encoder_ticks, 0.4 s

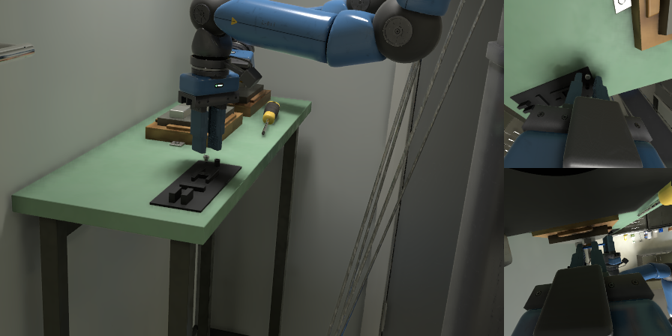R joints 31 5 74 56 -100 71, 438 -215 66, 18 85 -50, -98 20 0, 15. L joints -23 2 93 0 -95 -21, 419 74 39, 0 0 -100, -69 -72 0, 24. Torso joints 820. Base. Camera 275 1188 376, 5 -95 -32, -99 -8 6
2396,2100,2896,2689,908,2853,15,1791,2067,3108,2050,970,1806,24,820,0,0,2048

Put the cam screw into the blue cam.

2396,2100,2896,2690,908,2853,10,1792,2071,3084,2050,989,1740,24,820,0,0,2048
